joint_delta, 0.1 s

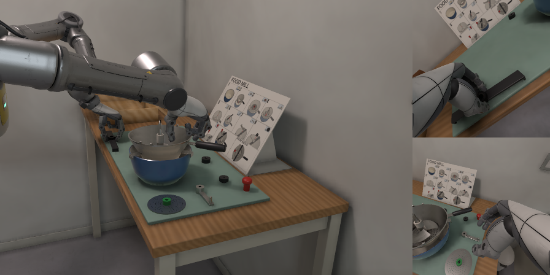R joints 52 105 -64 106 -59 33 -168, 551 -397 238, 0 43 -90, 100 -1 0, 45, tips 14 20 134, 26 81 135, 7 81 136, -11 43 71. L joints 85 65 -105 133 -147 64 -77, 476 207 32, 0 0 -100, -100 7 0, 22, tips 15 -30 135, 26 -69 136, 7 -69 137, -11 -44 71. Torso joints 744. Base. Camera 220 -1248 560, 40 85 -34, 91 -41 4

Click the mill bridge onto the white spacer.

R500500500500500500500501t500500500r500500500 L499500500500499500501485t501490496i499505498m500504497r500500497 B500500500
